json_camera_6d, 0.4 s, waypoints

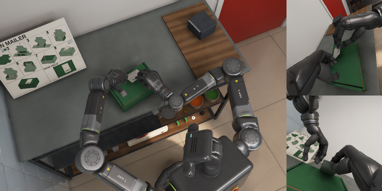R -22 -84 1333, -65 -23 72, -31 -78 -53, 0, tips 15 40 124, 21 51 126, 4 52 125, -13 51 121, -27 49 109. L -104 -51 1345, 8 38 92, -46 84 -31, 29, tips 15 -25 124, 21 -69 125, 4 -69 126, -12 -70 121, -28 -72 109. Base. Camera 2191, -4 -41 -91
{"right": {"position": [-0.022, -0.084, 1.333], "rotation": [-0.693, 0.574, -0.436, -0.315, -0.785, -0.534], "gripper": 0.000, "thumb": [0.015, 0.040, 0.124], "index": [0.021, 0.051, 0.126], "middle": [0.004, 0.052, 0.125], "ring": [-0.013, 0.051, 0.121], "little": [-0.027, 0.049, 0.109]}, "left": {"position": [-0.104, -0.051, 1.345], "rotation": [0.886, 0.397, -0.240, -0.457, 0.835, -0.306], "gripper": 0.029, "thumb": [0.015, -0.025, 0.124], "index": [0.021, -0.069, 0.125], "middle": [0.004, -0.069, 0.126], "ring": [-0.012, -0.070, 0.121], "little": [-0.028, -0.072, 0.109]}, "base": [0.000, 0.000, 0.000]}

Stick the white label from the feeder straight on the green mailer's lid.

{"right": {"position": [-0.013, -0.062, 1.351], "rotation": [-0.693, 0.574, -0.436, -0.315, -0.785, -0.533], "gripper": 0.000, "thumb": [0.015, 0.048, 0.121], "index": [0.020, 0.045, 0.122], "middle": [0.005, 0.049, 0.123], "ring": [-0.013, 0.051, 0.121], "little": [-0.027, 0.049, 0.109]}, "left": {"position": [-0.082, -0.087, 1.363], "rotation": [0.885, 0.399, -0.239, -0.457, 0.842, -0.287], "gripper": 0.030, "thumb": [0.015, -0.025, 0.124], "index": [0.021, -0.069, 0.126], "middle": [0.004, -0.069, 0.125], "ring": [-0.012, -0.071, 0.121], "little": [-0.028, -0.072, 0.109]}, "base": [0.000, 0.000, 0.000]}
